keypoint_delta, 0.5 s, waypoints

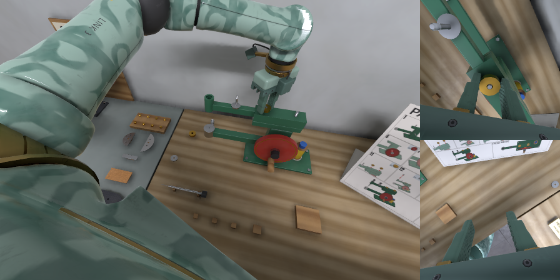R 492 279 29, 11 98 17, 81 1 -59, 49. L 166 367 411, 0 100 1, 86 0 51, 29. Base. Head 36 52. Camera 602, 0 79 61, 100 0 0

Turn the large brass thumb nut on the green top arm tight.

R500500500 L501501499476500469520499530 B500500500
